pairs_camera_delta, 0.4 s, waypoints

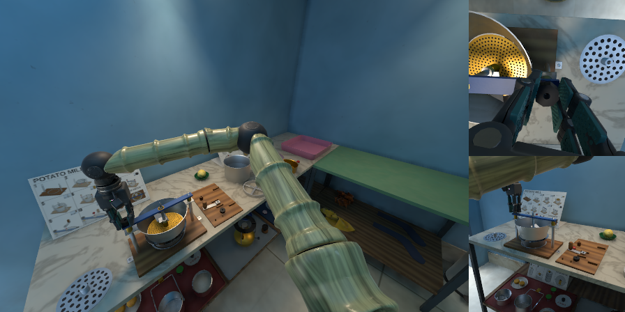R -404 236 577, 1 90 44, -89 21 -41, 26. Camera 675, 0 -90 -45

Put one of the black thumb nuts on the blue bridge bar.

position x=+0 y=+5 z=+3 rotation rx=+0.1 ry=-0.2 rz=+0.6 grip=-26
